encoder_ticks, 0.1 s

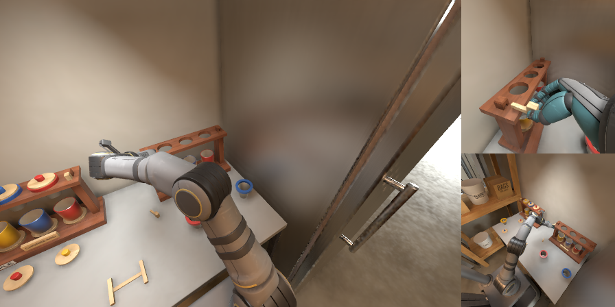R joints -8 32 26 77 108 -74 -22, 622 94 271, 71 -1 -71, -2 -100 0, 10, tips 13 27 105, 20 50 105, 5 49 105. Torso joints 586. Base. Camera 12 112 710, 66 -42 -62, -54 -84 0
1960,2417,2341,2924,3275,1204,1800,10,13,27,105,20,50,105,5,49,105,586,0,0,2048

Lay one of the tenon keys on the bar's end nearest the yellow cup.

1967,2452,2333,2893,3261,1229,1788,0,13,37,102,19,45,104,5,43,103,586,0,0,2048
